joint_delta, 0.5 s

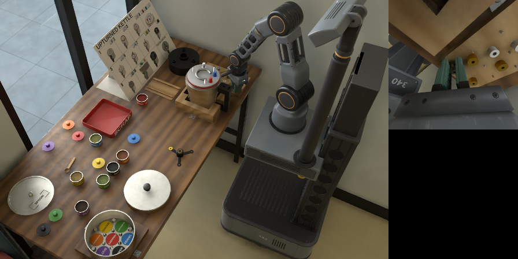R joints 20 14 140 0 26 -75, 333 -101 35, 0 0 -100, 82 -57 0, 12. Torso joints 432. Base. Camera -59 1211 1420, 26 -57 -78, -91 -42 0

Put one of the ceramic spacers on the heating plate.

R498401488501610477488 B500500500
